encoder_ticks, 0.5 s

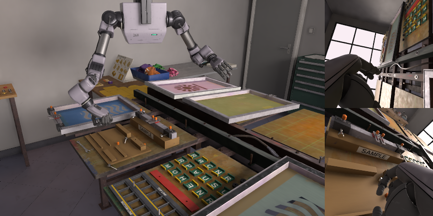R joints 24 20 70 55 -89 -80, 518 -328 84, 0 1 -100, 27 96 0, 10, tips 16 29 108, 22 64 110, 5 43 74, -11 40 66, -27 38 59. L joints -24 35 132 -11 -52 4, 427 413 282, 42 53 -74, -90 36 -26, 96, tips 15 12 123, 26 -105 124, 5 -106 125, -16 -106 122, -40 -102 103. Torso joints 707. Base. Camera 1779 -321 668, -90 23 -36, 25 97 0
2324,2271,2845,2670,1034,1142,10,16,29,108,22,64,110,5,43,74,-11,40,66,-27,38,59,1777,2444,3552,1927,1462,2089,96,15,12,123,26,-105,124,5,-106,125,-16,-106,122,-40,-102,103,707,0,0,2048

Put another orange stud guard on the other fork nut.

2437,2150,2665,2530,1193,1231,10,16,29,108,22,64,109,5,43,74,-12,41,65,-27,38,59,1776,2446,3552,1928,1463,2091,96,15,12,123,26,-105,124,5,-106,125,-16,-106,122,-40,-102,103,707,0,0,2048
